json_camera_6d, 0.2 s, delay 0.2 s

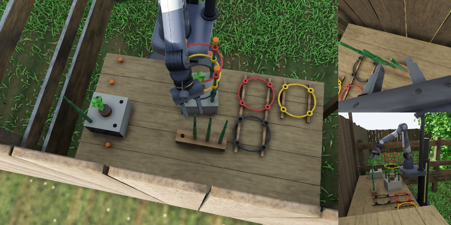R 91 1 1112, 29 79 55, -92 38 -5, 46. Base. Camera 2087, -8 -33 -94
{"arm": {"position": [0.091, 0.001, 1.112], "rotation": [0.249, 0.492, -0.834, -0.925, 0.376, -0.054], "gripper": 0.046}, "base": [0.000, 0.000, 0.000]}

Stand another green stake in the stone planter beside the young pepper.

{"arm": {"position": [0.099, 0.019, 1.124], "rotation": [0.251, 0.487, -0.836, -0.925, 0.375, -0.060], "gripper": 0.046}, "base": [0.000, 0.000, 0.000]}
